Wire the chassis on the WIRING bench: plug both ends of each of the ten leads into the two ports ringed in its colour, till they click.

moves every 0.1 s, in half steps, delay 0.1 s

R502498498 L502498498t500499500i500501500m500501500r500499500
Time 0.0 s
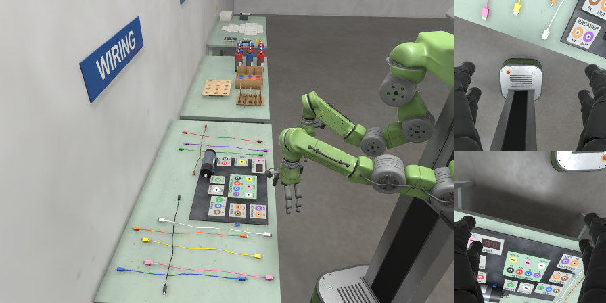C536 R592720555500600500521500402126t518426647i518574647m482574647r482426647e654683517 L556707463500600500479500598126t518574647i518426647m482426647r482574647e627659437

R503496515508500499500t500506500i500494500m500494500r500506500 L490496488495496507500t500494500i500506500m500506500r500494500
R502494543521500498500t500512500i500489500m500489500r500511500e493496503 L471494470489492518500t500488500i500512500m500512500r500488500
R499486573533502496500t500511500i500489500m500489500r500511500e489490506 L452488452482486531500t500489500i500511500m500511500r500489500
R495476593542502495500t500509499i500490499m500490499r500510499e482496511 L438480440476482542500t500491500i500511500m500511500r500489500e502512498
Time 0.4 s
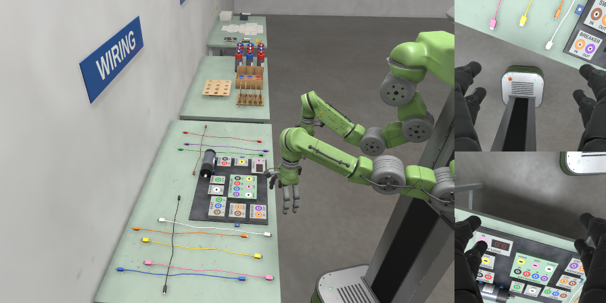C536 R592719560501600507521506402119t518433647i518567647m482567647r482433647e654683518 L553706461494600496476503597119t518567647i518433647m482433647r482567647e628660437

R489466602547502499500t500506500i500489500m500489500r500511500e486500508 L432470428475480548500t500494500i500511500m500511500r500489500e511530494
R483456601549502499500t500505500i500489500m500489500r500511500 L431458422476480551500t500495500i500511500m500511500r500489500
R477450589549500501500t500505500i500488500m500488500r500512500 L439452411481478549500t500495500i500511500m500511500r500489500
R470446574544496502500t500507500i500489500m500489500r500511500 L443446400483476546500t500493500i500511500m500511500r500489500
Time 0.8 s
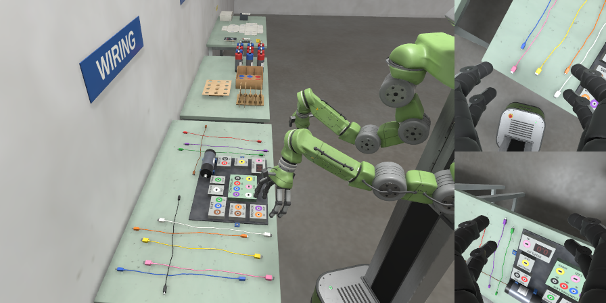C536 R589711584504591541520540410092t518444647i518552647m482552647r482448647e649682520 L536699444462589475458508591092t518556647i518448647m482448647r482552647e629665436

R464444561542494504500t500508500i500489500m500489500r500511500 L453446390484476544500t500492500i500511500m500511500r500489500
R461438556540494505500t500508500i500488500m500488500r500512500 L460442387484476544500t500492500i500511500m500511500r500488500
R458434549539492507500t500509500i500488500m500488500r500512500 L470436387484476542500t500491500i500512500m500512500r500488500
R453432544539492507500t500509500i500488500m500488500r500512500 L478432386484478542500t500491500i500512500m500512500r500488500
